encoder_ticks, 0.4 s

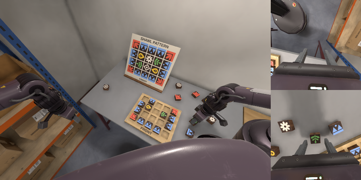R joints 72 98 -113 112 -51 -12 81, 259 -458 855, 0 0 -100, -31 95 0, 60. L joints 88 54 -105 107 -75 -6 106, 434 242 944, 0 0 -100, 59 80 0, 60. Torso joints 817. Base. Camera 124 -22 1518, 56 -17 -81, -28 -96 0
2866,3167,767,3325,1468,1916,2971,60,3047,2667,858,3269,1199,1979,3252,60,817,0,0,2048

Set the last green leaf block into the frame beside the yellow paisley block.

2880,3170,755,3322,1463,1913,2975,60,3050,2669,860,3272,1195,1980,3254,60,814,0,0,2048
